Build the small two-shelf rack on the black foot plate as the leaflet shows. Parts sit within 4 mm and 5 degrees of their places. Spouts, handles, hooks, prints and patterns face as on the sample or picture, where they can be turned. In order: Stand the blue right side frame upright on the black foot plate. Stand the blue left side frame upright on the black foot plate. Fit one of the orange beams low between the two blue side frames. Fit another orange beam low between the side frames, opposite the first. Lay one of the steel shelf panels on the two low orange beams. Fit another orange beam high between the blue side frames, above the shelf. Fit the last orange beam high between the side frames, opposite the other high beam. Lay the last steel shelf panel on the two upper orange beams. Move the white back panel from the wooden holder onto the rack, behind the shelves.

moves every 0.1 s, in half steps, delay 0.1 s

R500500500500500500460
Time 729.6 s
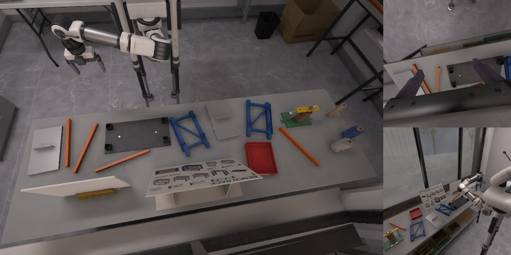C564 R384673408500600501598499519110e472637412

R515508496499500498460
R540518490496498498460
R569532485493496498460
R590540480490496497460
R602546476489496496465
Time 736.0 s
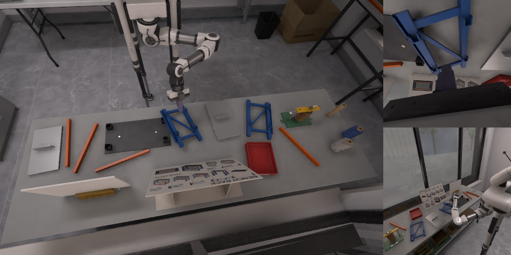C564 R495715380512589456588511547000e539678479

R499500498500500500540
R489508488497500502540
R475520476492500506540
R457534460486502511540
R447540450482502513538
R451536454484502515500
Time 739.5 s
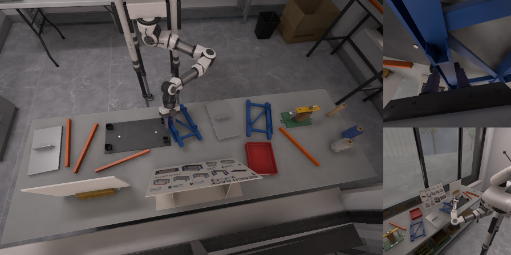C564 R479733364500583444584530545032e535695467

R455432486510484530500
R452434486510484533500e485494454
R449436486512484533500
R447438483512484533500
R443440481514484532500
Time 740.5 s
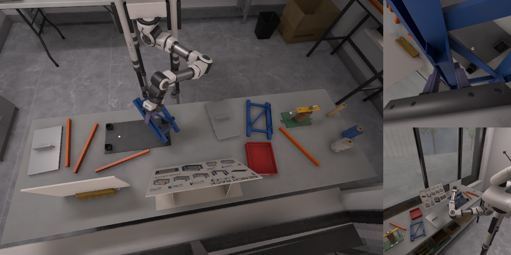C564 R453702356468586461545551574032e526687443

R425470477519484528500
R424476475520484530500
R422482473522484529500
R421488472522484529500
R421494472520484527500
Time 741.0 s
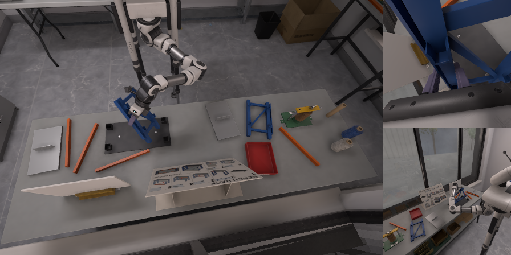C564 R434695350451582470520544587032e516686430

R421500475523486528500e452522456
R421502475523486528500
R421504472525486526500
R421504472525486526500
R422504473525486526500
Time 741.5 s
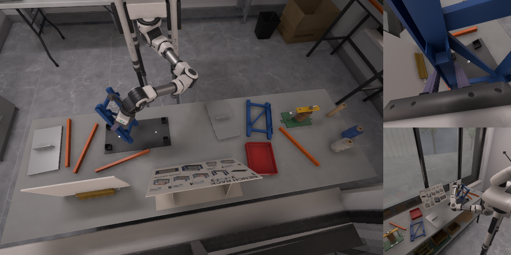C564 R414695343436574479500527596032e504690419

R422504473526488525500
R426502475525488524500
R440500480522492519500
R459500486515494514500
R480498493
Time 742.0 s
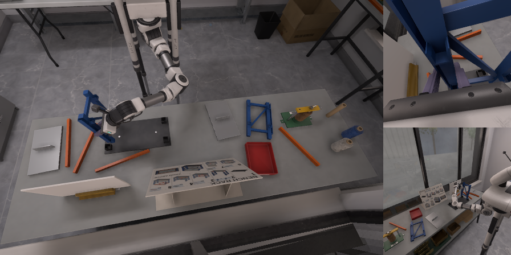C564 R394696337423563488486502599032e489693410

R493500498502498503500
hold
R500500500
hold
R499500496500500503500
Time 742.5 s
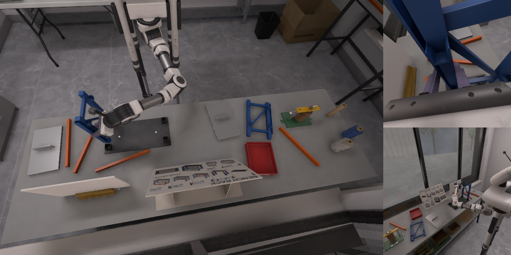C564 R392696336422561488485500599032e489694410

R499502488499500508500
R497508482498500514500
R496512478498500517500
R497516482498500514500
R499520488499498508500
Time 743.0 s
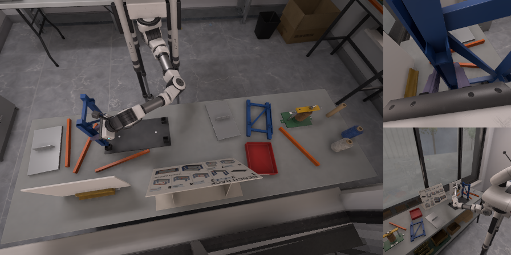C564 R391699332416553487485500599032e487699410

R499518496
R500508500501500502500
hold
R500500500
hold
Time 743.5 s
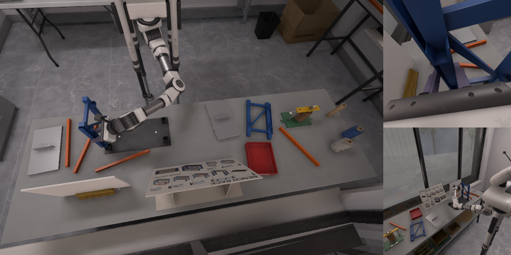C564 R391701332415551487484500599032e487701411

hold
R500504500
R500508500
R500510500
R500510500
R500512500
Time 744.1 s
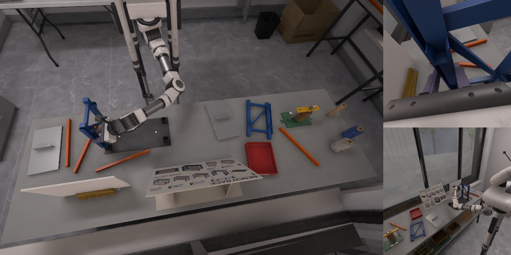C564 R391703332415552487484500599032e487702411

R500512500
R498512501
R498512501
R497512500
R497510500
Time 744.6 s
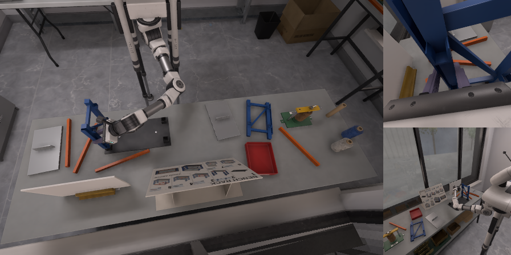C564 R391706332416552487484500599032e487703412

R497510500
R497512500
R497512500
R497512500
R497512500
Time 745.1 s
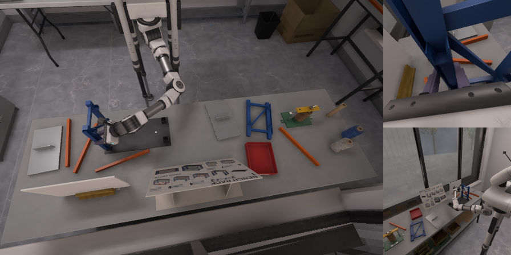C564 R391709332416552487484500599032e487705412

R497512500
R497512500
R497512500
hold
R497500500
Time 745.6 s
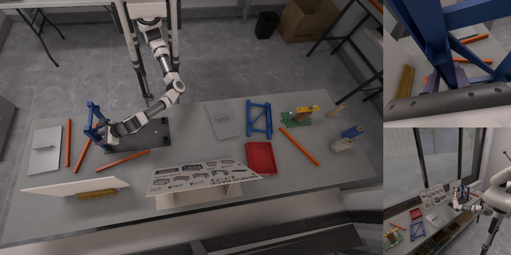C564 R392710332415552487484500599032e487706413

hold
hold
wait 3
R496502501498500501519
hold
hold
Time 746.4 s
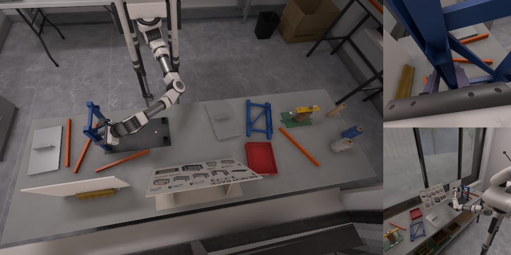C564 R392710332416552487484500599032e487706412

R497502500500500503500
hold
R502498499
hold
hold
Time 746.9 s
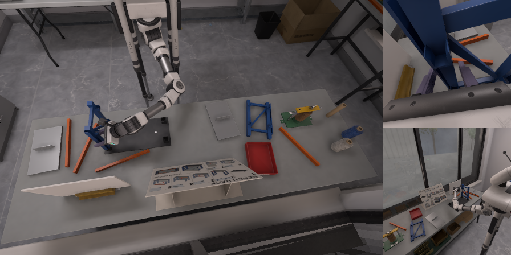C564 R391710332415551487484500599051e487706413

hold
hold
hold
hold
hold
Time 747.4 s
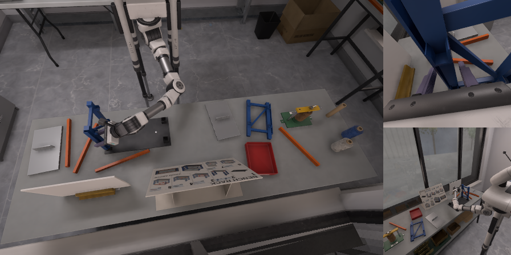C564 R391710332415551486484500599051e487706413

hold
hold
hold
R524486505
R549470508500500500491
